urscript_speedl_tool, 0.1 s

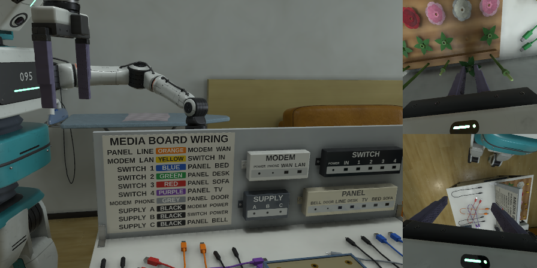R -268 85 666, 0 100 0, 13 0 99, 128. L -8 411 986, 3 99 -15, 98 0 18, 24. Base. Camera 538, 0 23 97, 100 -2 0

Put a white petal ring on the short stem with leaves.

speedl(in_tool([0.000, 0.000, 0.000, 0.00, 0.00, 0.00]), a=5) # right
rq_move(0) # right
speedl(in_tool([0.007, 0.006, -0.092, 0.00, 0.00, 0.00]), a=5) # left
rq_move(208) # left
set_base([0.000, 0.000, 0.00])
